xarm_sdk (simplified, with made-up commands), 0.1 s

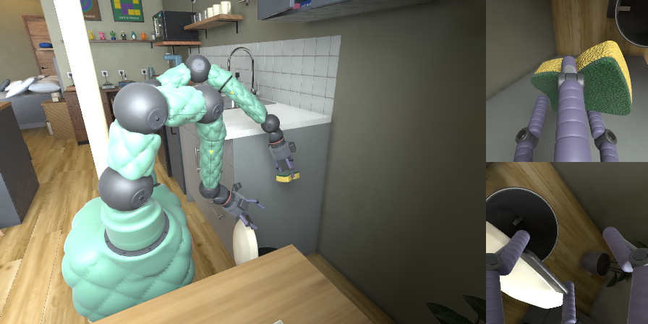R 452 29 617, 72 -3 -69, 69 -3 72, 85. L 657 121 739, 37 -7 -93, -84 -46 -30, 52. Camera 90 -776 1227, 33 86 -38, 93 -37 -2
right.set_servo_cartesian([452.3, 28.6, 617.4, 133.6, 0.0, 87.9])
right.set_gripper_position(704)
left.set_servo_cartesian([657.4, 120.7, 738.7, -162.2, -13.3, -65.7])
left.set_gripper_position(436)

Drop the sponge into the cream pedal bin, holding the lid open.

right.set_servo_cartesian([453.4, 28.2, 620.7, 133.6, -0.1, 87.4])
right.set_gripper_position(641)
left.set_servo_cartesian([657.3, 120.6, 738.9, -162.1, -13.3, -65.8])
left.set_gripper_position(418)
